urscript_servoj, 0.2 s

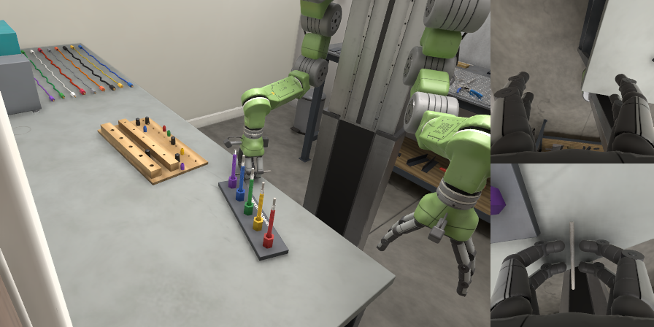R joints -1 -47 37 99 145 109 -90, 270 -192 0, 0 0 -100, -56 -83 0, 18, tips 19 -17 131, 18 17 131, -18 17 131, -18 -17 131. L joints 26 -16 72 55 122 145 -174, 452 376 176, 0 0 -100, 0 -100 0, 126, tips 18 74 147, 18 -74 147, -18 -74 147, -18 74 147. Torso joints 839. Base. Camera 1054 394 670, -67 -51 -54, -65 76 8
servoj([-0.0256, -0.8173, 0.6486, 1.7346, 2.5272, 1.9076, -1.5629]) # right
rq_move(218) # right
set_thumb([0.019, -0.017, 0.131]) # right
set_index([0.018, 0.017, 0.131]) # right
set_middle([-0.018, 0.017, 0.131]) # right
set_ring([-0.018, -0.017, 0.131]) # right
servoj([0.4476, -0.2749, 1.2586, 0.9607, 2.1292, 2.5342, -3.0300]) # left
rq_move(0) # left
set_thumb([0.018, 0.074, 0.147]) # left
set_index([0.018, -0.074, 0.147]) # left
set_middle([-0.018, -0.074, 0.147]) # left
set_ring([-0.018, 0.074, 0.147]) # left
set_torso([0.839])
set_base([0.000, 0.000, 0.0000])

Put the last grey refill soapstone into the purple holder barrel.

servoj([-0.0222, -0.8145, 0.6474, 1.7316, 2.5283, 1.9056, -1.5654]) # right
rq_move(219) # right
